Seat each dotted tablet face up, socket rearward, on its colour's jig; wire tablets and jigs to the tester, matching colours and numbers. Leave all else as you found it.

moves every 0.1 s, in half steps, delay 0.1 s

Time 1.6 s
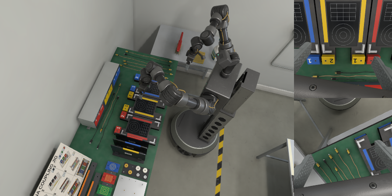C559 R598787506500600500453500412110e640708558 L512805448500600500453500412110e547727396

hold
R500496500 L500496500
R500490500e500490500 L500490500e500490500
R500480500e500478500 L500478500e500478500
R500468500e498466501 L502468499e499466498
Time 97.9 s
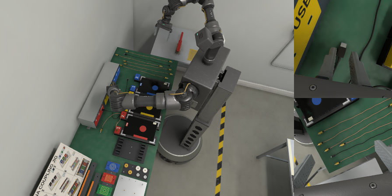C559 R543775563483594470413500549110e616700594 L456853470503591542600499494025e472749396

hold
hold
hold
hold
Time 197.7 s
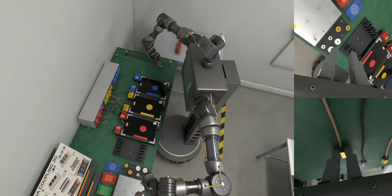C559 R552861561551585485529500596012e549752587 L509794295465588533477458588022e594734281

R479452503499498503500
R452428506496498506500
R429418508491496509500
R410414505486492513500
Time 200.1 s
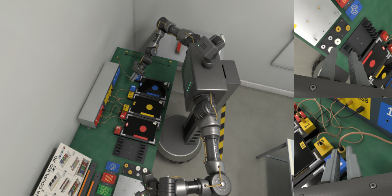C559 R485836494442555440429502570012e549760585 L509794295465588533477458588022e594735281

R515546454500500504500e483546466
R509528481
hold
R501502502500500500500
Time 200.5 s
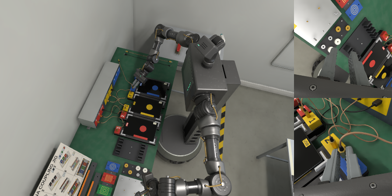C559 R487844486440553440429500570012e545771577 L509794295465588533477458588022e594734281

hold
hold
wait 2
R500506500
R500512500
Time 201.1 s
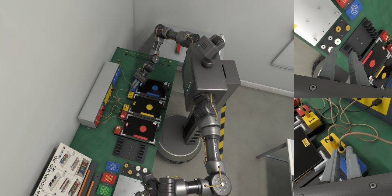C559 R487844486441553440429500570012e545771577 L509794295465588533477458588022e594734281

R500514500
R500516500
R500520500
R503528501
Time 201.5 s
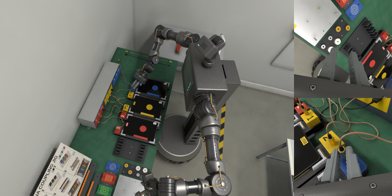C559 R487846486440553440429500570012e545772576 L509794295465588533477458588022e594734281

R502532499
R502534499
R502526499503500497500
hold
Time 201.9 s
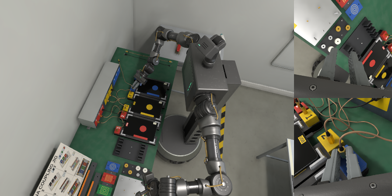C559 R487848486439550439429500570012e546775575 L509794295464587533477458588022e594734281

R502514499
R502504499
R502502499
hold
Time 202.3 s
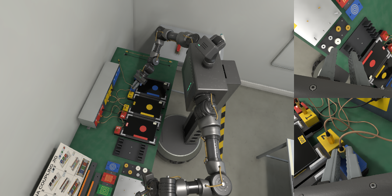C559 R487848486439551439429500571012e546775576 L509794295465588533477458588022e594734281

hold
hold
hold
R502502499501500497510
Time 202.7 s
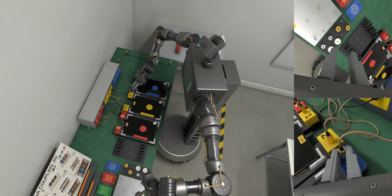C559 R487848486440552440429500571012e546774576 L509794295465588533477458588022e594734281

hold
hold
hold
R509492509
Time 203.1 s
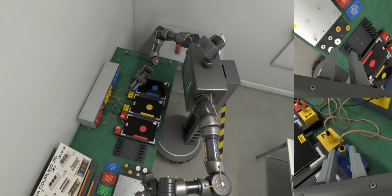C559 R487849486440553440429500571022e546774576 L509794295465588533477458588022e594734281

R522480525
R521466548500510491500
R504458573501526478500
R484464586501540467500e513430538
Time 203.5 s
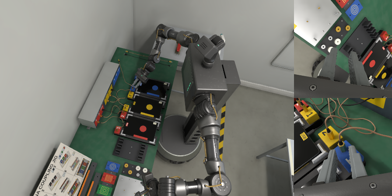C559 R490845491440555442431501572022e549770580 L509794295465588533477458588022e594734281

R468478591500548461500
R460490588500552461500
R455496590503556463500
R453500591503556468500
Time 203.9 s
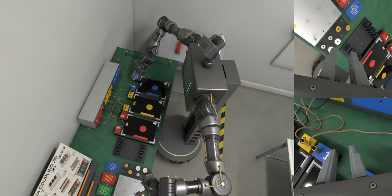C559 R485840508440570460459516590022e550758586 L509794295465588533477458588022e594734281

R453504591504558470500
R453506591505560472500e456472480
R453506591506562475500e448476471
R450508590506564480500e449484470
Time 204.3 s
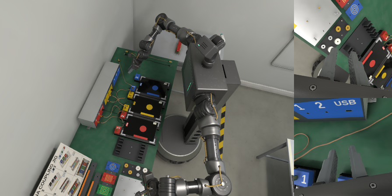C559 R476840527446583486501518598022e544751584 L509794295465588533477458588022e594734281

R450510590508564483500e445494459
R452512589510564487500
R452514589511566491500
R455516586512566492500
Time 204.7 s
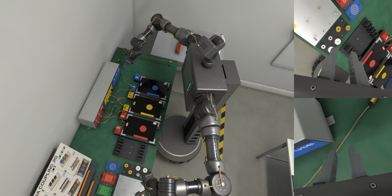C559 R466842545455589512546511588022e534749577 L509794295465588533477458588022e594734281

R453516582515564495500
R454520579517564499500
R457526576519562503500
R464528566517554503500
